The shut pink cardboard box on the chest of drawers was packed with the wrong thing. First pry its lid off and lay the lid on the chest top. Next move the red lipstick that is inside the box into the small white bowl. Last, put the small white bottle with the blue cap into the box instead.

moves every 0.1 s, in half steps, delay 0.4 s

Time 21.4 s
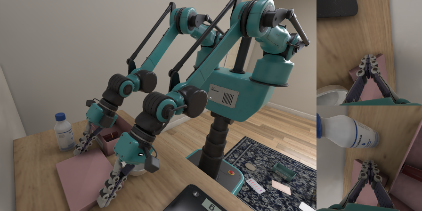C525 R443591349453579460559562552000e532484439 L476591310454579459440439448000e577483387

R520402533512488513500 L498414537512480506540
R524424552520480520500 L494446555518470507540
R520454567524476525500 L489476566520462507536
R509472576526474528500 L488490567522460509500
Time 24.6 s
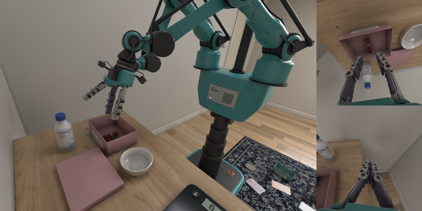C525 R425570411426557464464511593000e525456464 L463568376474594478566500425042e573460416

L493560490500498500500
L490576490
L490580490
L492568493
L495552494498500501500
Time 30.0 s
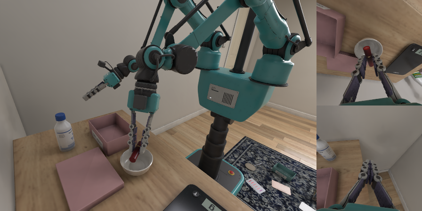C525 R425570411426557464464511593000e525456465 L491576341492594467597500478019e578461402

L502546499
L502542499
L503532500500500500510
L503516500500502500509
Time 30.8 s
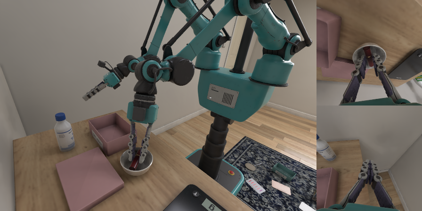C525 R425570411426557464464511593000e525456465 L491585341493594466598500478021e575467401

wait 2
R508498487501500502540 L503488500
R514496472501498502540 L504472505
R528496444502496503540 L506444508
R540494420504496505540 L511422512
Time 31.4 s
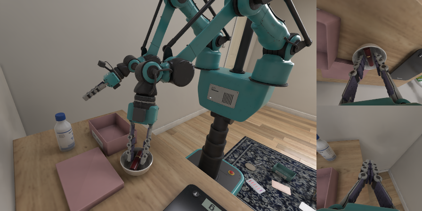C525 R425570411426557464464511593000e525456465 L491586341493594466597499477028e575468401

R549494396505494506540 L528406517
R554494382508494507540 L550404523
R557494375508494507531 L576410525
R558492377506494508500 L596424518501498502516
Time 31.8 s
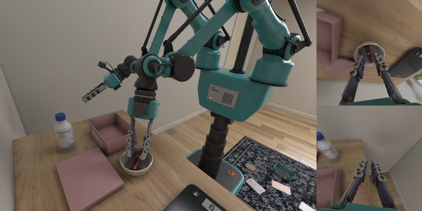C525 R427569406426556464462510592026e526456463 L491580342493594466597499477028e576465401

R555492384505494506500 L602454493
R551494394505494506500 L594482469
R538496417 L569504458
R527498442502496503500 L545510464
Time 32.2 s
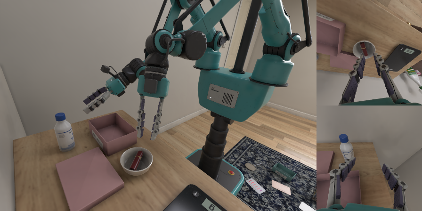C525 R436569386425555464459504591084e532458453 L500564346492594466597500477028e584450405

R514498472 L522508479
L511504492499500498500
R504498499 L504500499
hold
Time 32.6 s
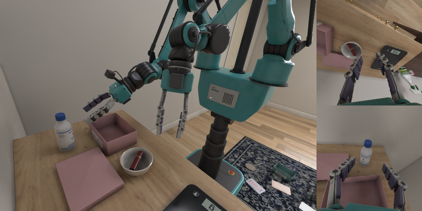C525 R444568369424553463456500590084e538462445 L514561341492594467597501478044e593440405

hold
R492506493
R480516487
R458536477
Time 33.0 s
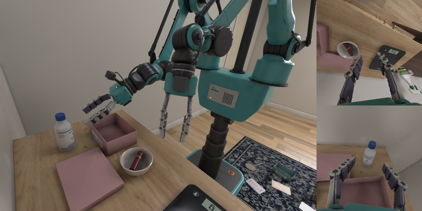C525 R445568367424553462456500590084e539462443 L516561340492594466597500478044e594440404

R440550470501502502500
R436554468
R443548470
R459534478
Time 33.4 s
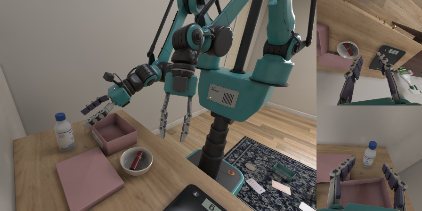C525 R443569365424553462455500590084e539464443 L516561340493594466597500478044e594441404

R471522484
R487512492
R496504495
hold
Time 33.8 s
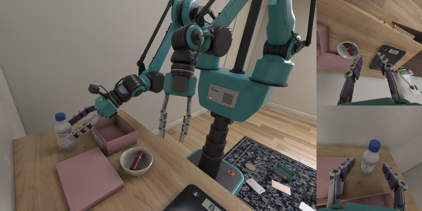C525 R432579360424553463456499590084e534477440 L516562340493594466597500478044e594441404

R503498498500500500460
R503498500500500500460
R503498500500500500460
R503498500500500500460
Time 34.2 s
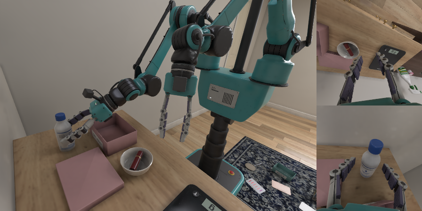C525 R429581359424553463456499590084e532482440 L516562340493594466597500478044e594440404

hold
hold
hold
hold
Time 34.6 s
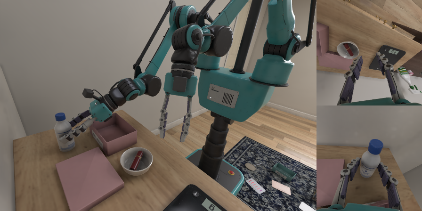C525 R429581359424553463456500590046e532482440 L516562340493594466597500478044e594440404

hold
hold
hold
hold
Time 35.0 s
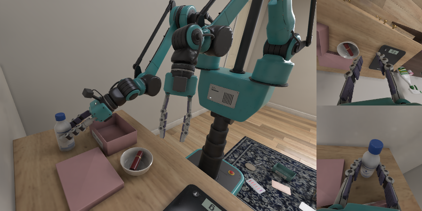C525 R429581359424553463456500590043e532482440 L516562340493594466597500478044e594440404

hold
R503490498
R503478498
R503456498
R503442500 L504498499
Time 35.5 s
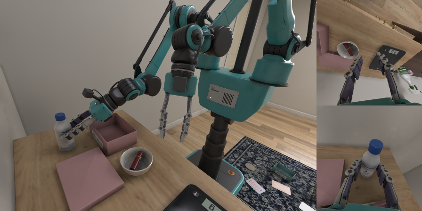C525 R429581359424553463456500590043e532482440 L516562340493594466597500478044e594440404

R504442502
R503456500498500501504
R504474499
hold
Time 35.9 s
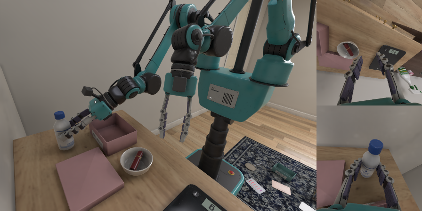C525 R429578358424553463456500590044e532480440 L516562340493594466597500478044e594440404

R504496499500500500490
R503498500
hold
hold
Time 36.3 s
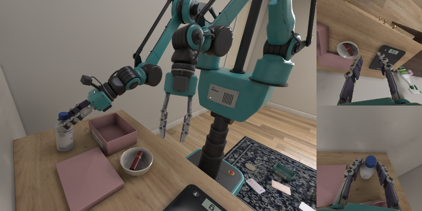C525 R429570358424553463456500590046e534473442 L516561340493594466597500478044e594440404

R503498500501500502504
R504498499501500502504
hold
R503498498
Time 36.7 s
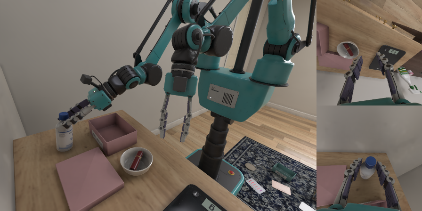C525 R429570358424553463456500590045e534473442 L516561340493594466597500478044e594440404

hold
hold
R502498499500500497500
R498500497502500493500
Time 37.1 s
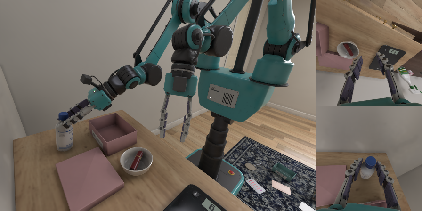C525 R429570359424553463456500590043e534473442 L516562340493594466597500478044e594440404

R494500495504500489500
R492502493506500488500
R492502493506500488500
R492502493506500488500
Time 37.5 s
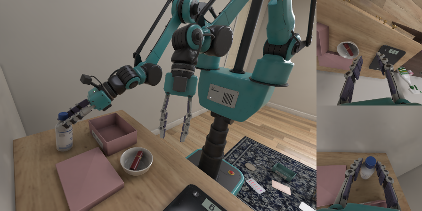C525 R429570358424553463456500590043e534473442 L516561340493594466597500478044e594440404

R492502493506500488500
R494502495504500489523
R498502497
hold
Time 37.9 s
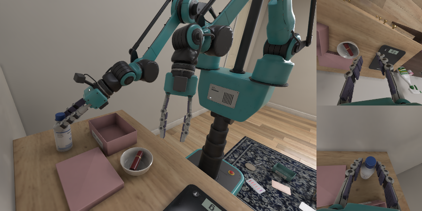C525 R427570358428559465456500590043e533473443 L516561340493594466597500478044e594440404

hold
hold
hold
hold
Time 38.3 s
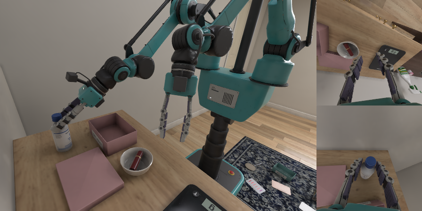C525 R425570357432565467456500590043e532474443 L516561340493594466597500478044e594440404

hold
R503500500
R504508502498500504500
R506520501496500508500
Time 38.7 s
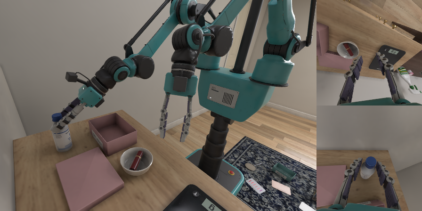C525 R425570357432565467456500590045e532474443 L516561340493594466597500478044e594440404

R507536502494500515500
R508546501492500519500
R508546501492500519500
R508536501492500513500
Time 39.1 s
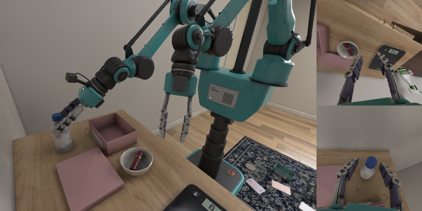C525 R425571357432565466456500590066e532475443 L516561340493594466597500478044e594440404

R506520501496500508500
hold
hold
hold
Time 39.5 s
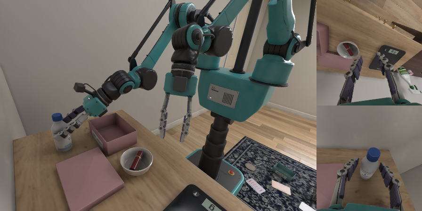C525 R426578357426556464456500590066e531481441 L516561340493594466597500478044e594440404

R504500499500502500472
hold
hold
R503498500
hold
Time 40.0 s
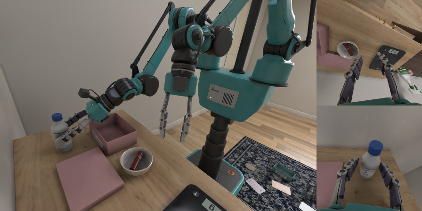C525 R426581357424553463456500590066e531483440 L516561340493594466597500478044e594440404

hold
hold
hold
hold
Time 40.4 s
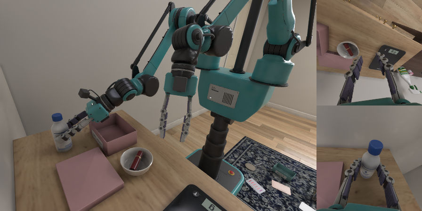C525 R426581357424553463457500590044e531484440 L516561340493594466597500478044e594440404

hold
R503496498
R504488499
R504476499
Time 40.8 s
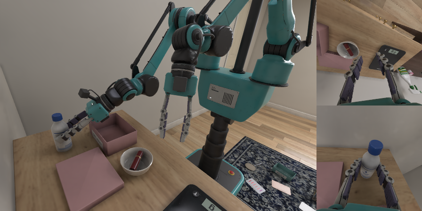C525 R426581357424553463456500590043e531484440 L516561340493594466597500478044e594440404

R503456500
R503442500
R503442500
R504454499
